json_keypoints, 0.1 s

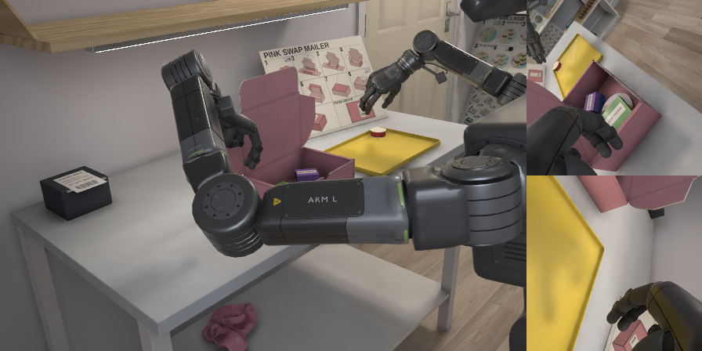R 658 -447 111, 50 -14 -86, 26 97 0, 56, tips 15 11 124, 23 82 125, 6 82 126, -10 40 66, -22 39 59. L 563 194 156, 14 3 -99, 15 99 5, 50, tips 15 -14 124, 24 -80 125, 7 -79 125, -10 -40 67, -22 -39 60. Base. Camera -177 835 549, 66 -64 -39, -71 -70 -5
{"right": {"points": [598.2, -431.1, 214.0, 648.1, -484.0, 111.3, 667.6, -410.7, 111.0], "thumb": [14.9, 11.3, 124.5], "index": [23.4, 82.0, 125.3], "middle": [6.4, 82.3, 125.5], "ring": [-9.8, 40.0, 65.6], "little": [-21.6, 38.9, 59.4]}, "left": {"points": [546.3, 190.3, 274.9, 568.8, 228.5, 158.0, 558.1, 159.3, 154.4], "thumb": [14.8, -14.3, 124.5], "index": [24.2, -79.5, 125.3], "middle": [6.5, -79.3, 125.0], "ring": [-10.1, -40.3, 66.6], "little": [-21.7, -38.8, 59.5]}, "base": [0.0, 0.0, 0.000]}

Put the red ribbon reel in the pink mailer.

{"right": {"points": [610.1, -473.6, 193.3, 662.7, -525.7, 91.5, 680.1, -451.8, 90.9], "thumb": [15.0, 10.8, 124.5], "index": [23.5, 82.4, 125.3], "middle": [6.4, 81.6, 125.0], "ring": [-9.9, 40.1, 65.7], "little": [-20.9, 39.5, 59.6]}, "left": {"points": [546.5, 190.5, 274.8, 569.0, 228.4, 157.9, 558.3, 159.5, 154.3], "thumb": [14.9, -14.7, 124.5], "index": [24.2, -79.6, 125.3], "ring": [-9.9, -40.4, 67.0], "little": [-21.5, -38.8, 59.5]}, "base": [0.1, 0.0, 0.000]}
